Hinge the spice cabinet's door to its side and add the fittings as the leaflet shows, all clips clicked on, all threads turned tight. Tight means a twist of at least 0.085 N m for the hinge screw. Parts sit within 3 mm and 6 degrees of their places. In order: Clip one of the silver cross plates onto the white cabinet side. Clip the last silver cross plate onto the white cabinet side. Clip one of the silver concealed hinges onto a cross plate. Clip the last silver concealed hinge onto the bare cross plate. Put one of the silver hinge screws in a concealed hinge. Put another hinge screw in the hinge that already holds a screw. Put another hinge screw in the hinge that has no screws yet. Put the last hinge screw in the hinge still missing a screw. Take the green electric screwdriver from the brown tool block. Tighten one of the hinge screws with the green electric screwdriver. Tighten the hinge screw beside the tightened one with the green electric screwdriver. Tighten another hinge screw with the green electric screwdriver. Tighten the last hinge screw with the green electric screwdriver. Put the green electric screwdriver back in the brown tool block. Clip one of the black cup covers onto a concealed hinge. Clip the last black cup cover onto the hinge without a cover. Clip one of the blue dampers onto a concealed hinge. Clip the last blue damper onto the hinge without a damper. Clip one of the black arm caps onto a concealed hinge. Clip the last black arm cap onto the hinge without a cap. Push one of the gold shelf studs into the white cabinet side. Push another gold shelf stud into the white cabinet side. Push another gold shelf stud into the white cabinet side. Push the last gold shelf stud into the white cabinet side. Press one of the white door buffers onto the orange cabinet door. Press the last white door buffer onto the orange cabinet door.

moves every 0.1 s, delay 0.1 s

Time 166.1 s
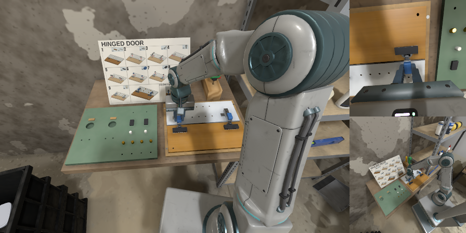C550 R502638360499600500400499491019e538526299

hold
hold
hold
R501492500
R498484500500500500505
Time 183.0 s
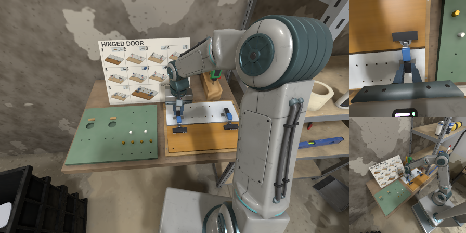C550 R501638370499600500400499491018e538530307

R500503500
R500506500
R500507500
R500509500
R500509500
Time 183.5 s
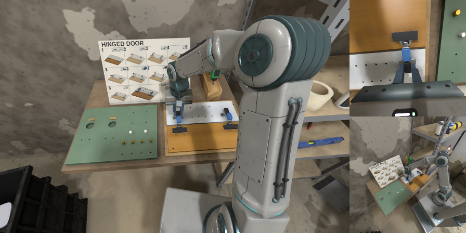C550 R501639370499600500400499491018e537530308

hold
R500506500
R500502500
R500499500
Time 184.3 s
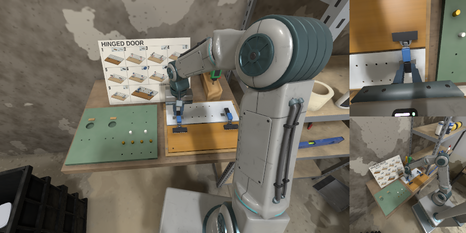C550 R501638370499600500400499491018e538530307

hold
R500500500
R500501500500500500512
R500501500
hold
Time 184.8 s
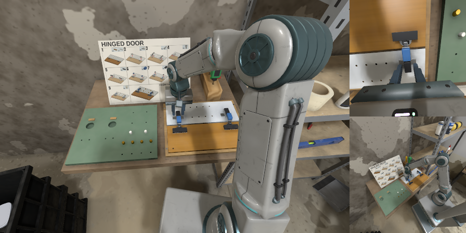C550 R501638370499600500400499491030e538530307

hold
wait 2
R499491499
R496483495
R484480481
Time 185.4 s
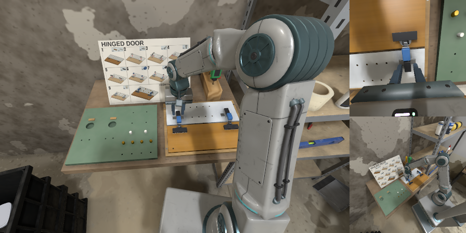C550 R501636370499600500400499491030e538529306

R472485466
R463491458
R461497456
R461502456
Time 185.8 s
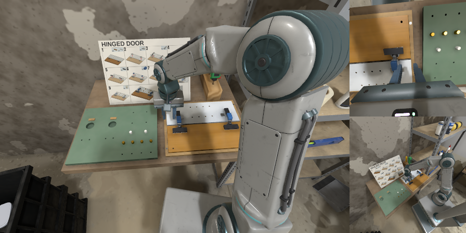C550 R492631358499600500400499491030e535525298

R461506456
R467512462
R474518471
R486517483
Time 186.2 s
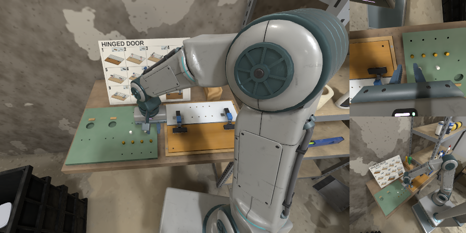C550 R475634340500600500400500491030e529524292

R494512493
R500506499
hold
hold
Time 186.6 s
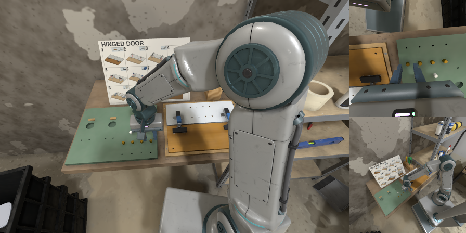C550 R473639336499600500400499491030e526525294

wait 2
R500506501
R500513501
R500515500500501500500
R500512500
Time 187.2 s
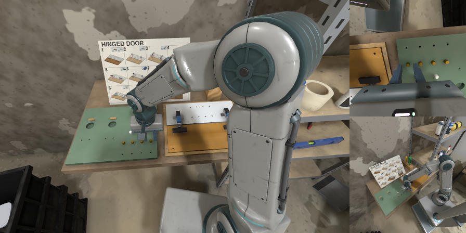C550 R473641337499600500400499491030e526525296

R500507499
R500503500
hold
R500499500500500500470
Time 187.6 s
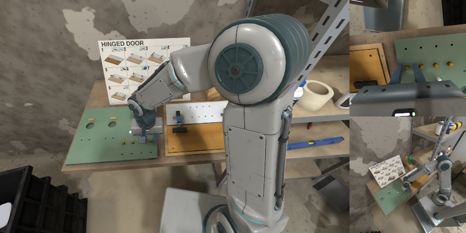C550 R473645337499600500400499492030e525526297

R500500500
hold
hold
hold
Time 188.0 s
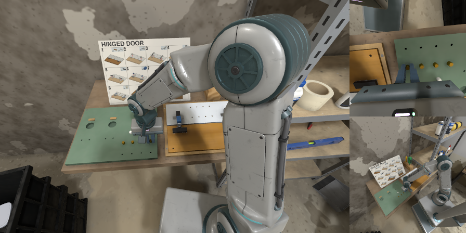C550 R473645337499600500400499492010e525526297

hold
R501490500
R503480501
R515469507
R528466514
R542474521
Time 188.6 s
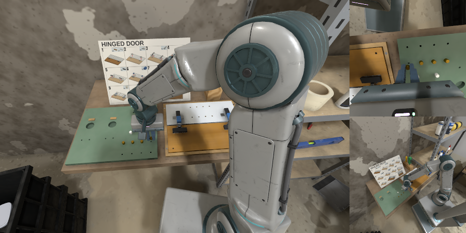C550 R474639337499600500400499492010e528524293

R550486525
R554496527
R554499527
R554500527
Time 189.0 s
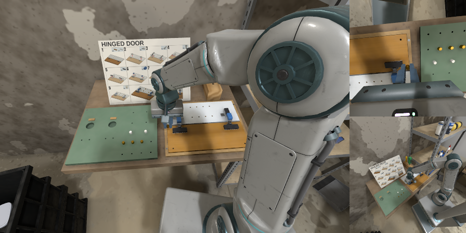C550 R493630347499600500400499492010e535522288

R554500527
R554500527
R554500527
R554501527
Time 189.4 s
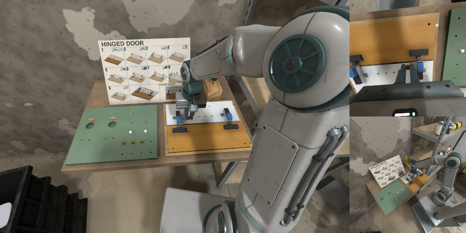C550 R515630358499600500400499492010e541522290

R553504526e520508517
R547509523
R539513519
R523513512
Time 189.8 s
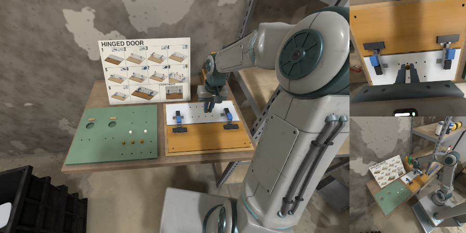C550 R536632369499600500400499492010e548525297

R509510504
R501505501
hold
R500501500
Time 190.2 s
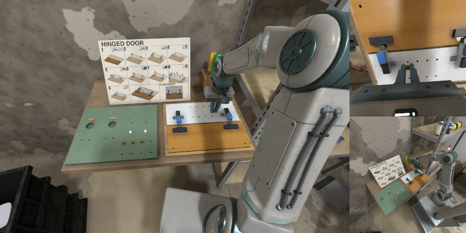C550 R542636372499600500400499492010e551527301

hold
hold
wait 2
R500505499
R500511499
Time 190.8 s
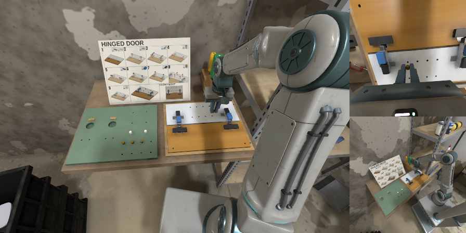C550 R542636372499600500400499492010e551527301

R500513499
R500511500
R500508500
R500506500
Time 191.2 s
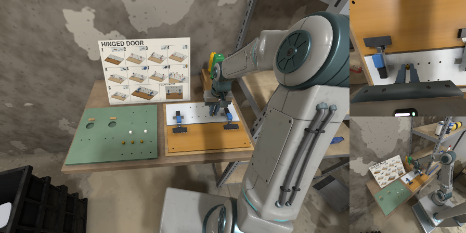C550 R542641372499600500400499492010e551528303

hold
hold
hold
R500502500
R500504500
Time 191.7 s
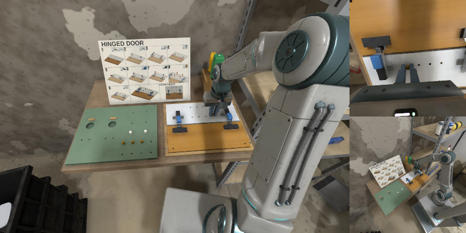C550 R542642372499600500400499492010e551529304

R500506500
R500505500
R500504500
hold
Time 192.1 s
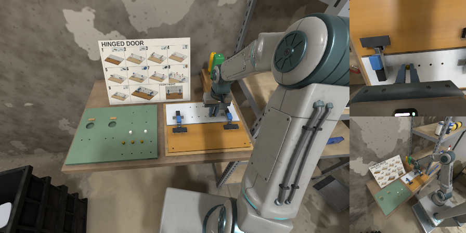C550 R542643372499600501400499492010e551529305

hold
R500502500
R500500500499500500512
hold
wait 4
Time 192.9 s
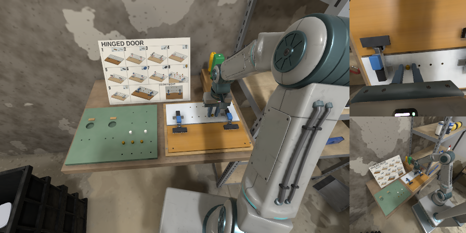C550 R542643372499600500400499492022e551529305

R500490500
R497481499500500500508
R485472493
R471470486
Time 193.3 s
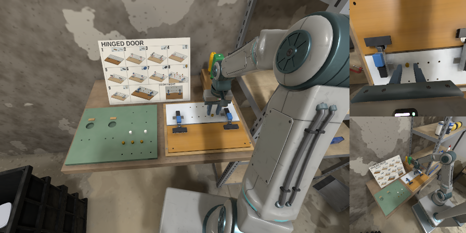C550 R541639372499600500400499492030e551528303

R457477481
R451489478
R447498476
R447499476
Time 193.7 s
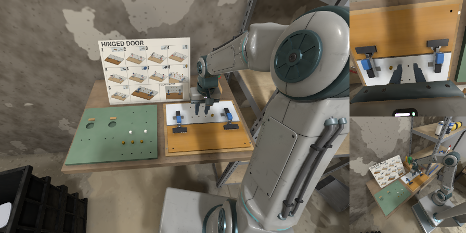C550 R524631364500600500400500492030e544524294

R446499476
R446500477
R446500476
R447500476
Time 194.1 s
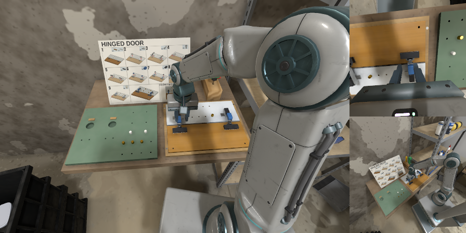C550 R502631354500600500400500492030e538522291

R447500476
R447501477
R446503477
R448506477
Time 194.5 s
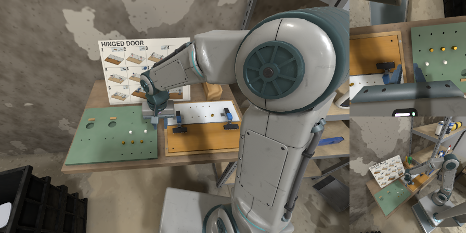C550 R481631344500600500400500492030e532523291

R456513480
R466518484
R481517491
R493511497
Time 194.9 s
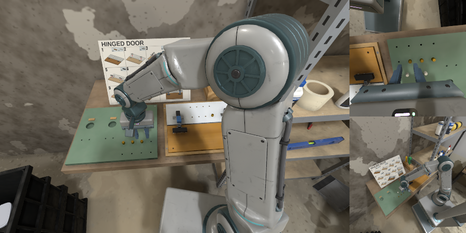C550 R465636337500600499400500492030e524526296

R500505500
hold
hold
hold
hold
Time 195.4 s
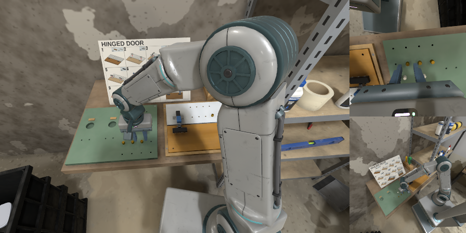C550 R463639336499600499400499492030e522527297

R500507500
R500513500
R501515500
R500512500
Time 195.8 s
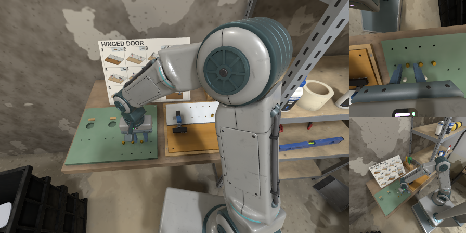C550 R463642336499600499400499492030e521528299

R500507499
hold
hold
R500500500501500500470
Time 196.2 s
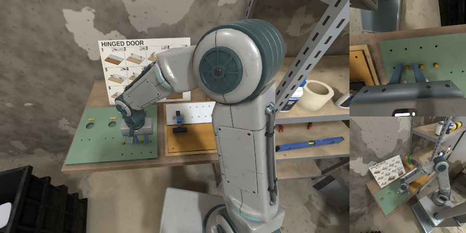C550 R463644336499600499400499492030e520529300

hold
hold
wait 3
R501491500
R503481502
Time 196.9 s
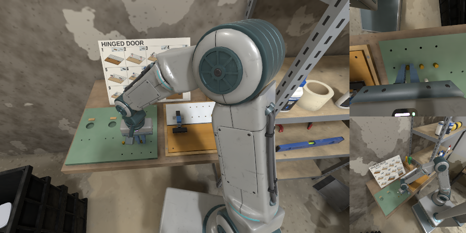C550 R463645336499600500400499492010e520529300

R511470507
R522467514
R534474522
R542485527
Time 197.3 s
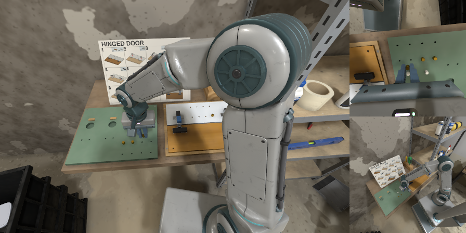C550 R467634339499600500400499492010e525525294

R546495531
R548498531
R548500531500500500500e519501507
R547500531
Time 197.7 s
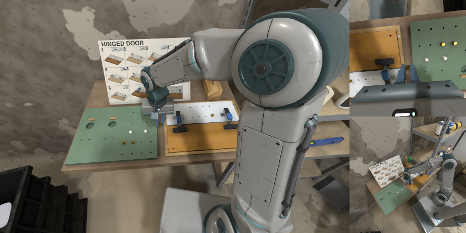C550 R485630351499600500400499492010e532524293

R547500531
R546500531
R547500530
R548500531
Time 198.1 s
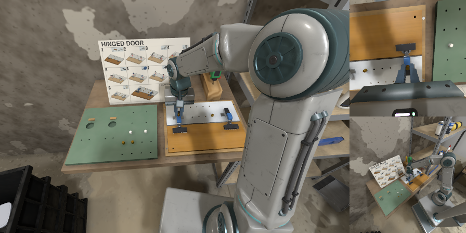C550 R504630363499600500400499492010e539525297

R547500531
R547501531
R547502530
R546504529
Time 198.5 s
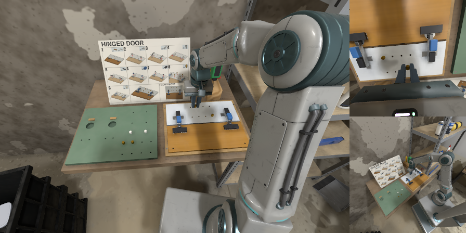C550 R523630376499600500400499492010e545528303

R539509526
R530514520
R517513512
R507509504
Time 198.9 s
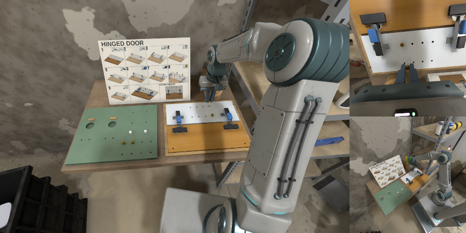C550 R539634387499600500400499492010e552533311

R501504501
hold
hold
hold
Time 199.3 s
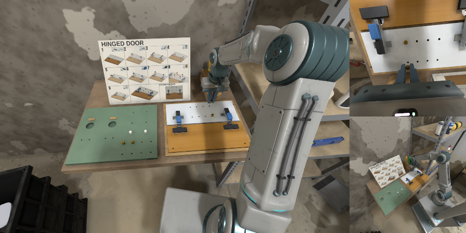C550 R541636388499600500400499492010e552534312

R500500499
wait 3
R500506500
R500512500
R500514500
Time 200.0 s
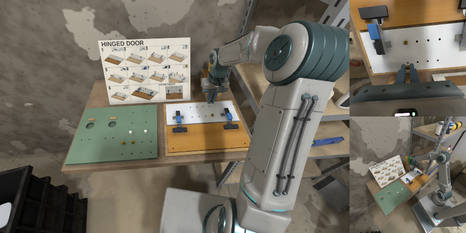C550 R541638388499600500400499492010e552534313

R500510500
R500507499
R500505499
R500503500
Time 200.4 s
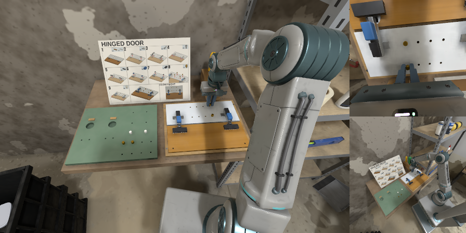C550 R541642388499600500400499492010e553535315

hold
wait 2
R500502500
R500505500
R500506500
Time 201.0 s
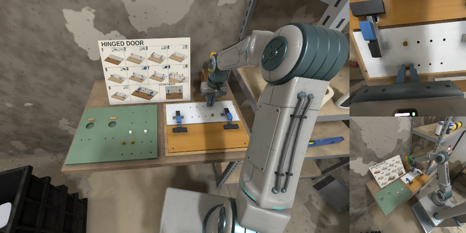C550 R541643388499600500400499492010e553536315

R500505500
R500505500
hold
hold
R500502500
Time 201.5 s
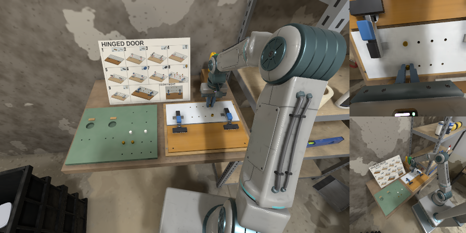C550 R541644388499600501400499492010e553536316

R500500500499500500512
hold
hold
hold
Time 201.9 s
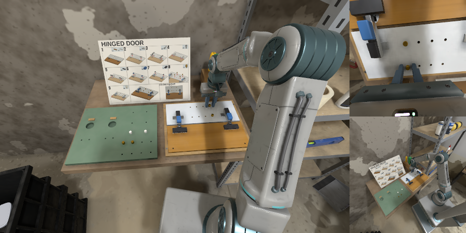C550 R541644388499600500400499492022e553536316

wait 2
R499490500
R497480498500500500508
R485471491
R472470482
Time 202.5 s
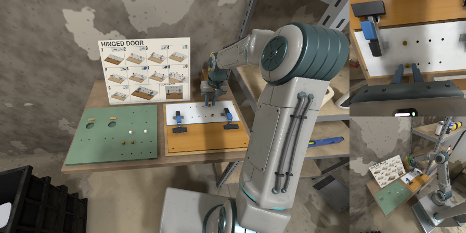C550 R540641388499600500400499492023e552535314

R458478475500499500500
R452489471
R449497470
R448499470
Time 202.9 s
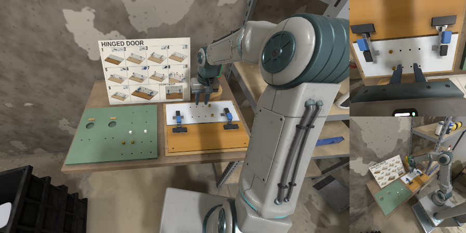C550 R528631380499600500400499491030e546529305

R448499469
R448500469
R449500470
R449500470
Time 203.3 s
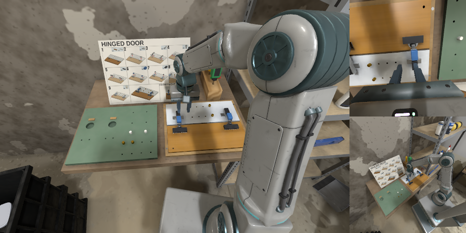C550 R504631366499600500400499491030e538526299

R448500470
R449500469
R449500469
R449500469
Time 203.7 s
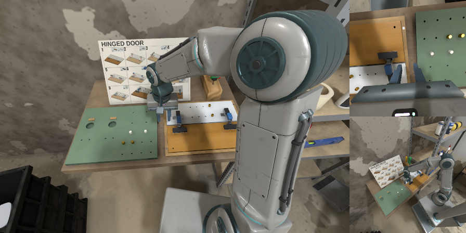C550 R484631353499600500400499491030e531525296

R448502469e482504503
R450506470e481506506
R457513475
R466518480
